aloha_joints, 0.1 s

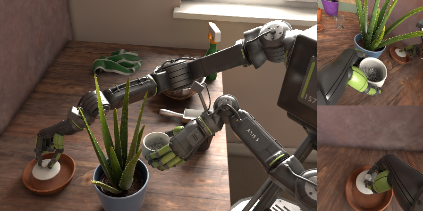R joints 51 41 -35 57 32 -44 74, 710 -451 62, 52 31 -79, 59 -81 6, 6, tips 15 32 124, 15 61 126, 6 45 63, -10 43 56, -22 42 51. L joints 61 -15 -85 86 2 -87 141, 453 -266 114, 37 -68 -63, -87 -48 0, 79, tips 15 1 124, 21 -91 126, 4 -94 125, -13 -89 122, -27 -91 109. Torso joints 356. Camera 868 247 785, -50 -61 -62, -78 62 2
[1.058, -0.264, -1.489, 1.507, 0.032, -1.519, 2.463, 0.82, 0.015, 0.001, 0.124, 0.021, -0.091, 0.126, 0.004, -0.094, 0.125, -0.013, -0.089, 0.122, -0.027, -0.091, 0.109, 0.895, 0.714, -0.607, 0.995, 0.550, -0.774, 1.291, 0.06, 0.015, 0.032, 0.124, 0.015, 0.061, 0.126, 0.006, 0.045, 0.063, -0.010, 0.043, 0.056, -0.022, 0.042, 0.051, 0.356]

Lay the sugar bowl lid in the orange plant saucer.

[1.059, -0.263, -1.488, 1.510, 0.033, -1.521, 2.462, 0.66, 0.016, -0.026, 0.124, 0.021, -0.077, 0.126, 0.004, -0.086, 0.125, -0.013, -0.085, 0.121, -0.027, -0.091, 0.109, 0.888, 0.718, -0.621, 0.994, 0.551, -0.761, 1.303, 0.00, 0.016, 0.045, 0.120, 0.017, 0.048, 0.121, 0.006, 0.045, 0.063, -0.010, 0.043, 0.056, -0.022, 0.042, 0.051, 0.356]
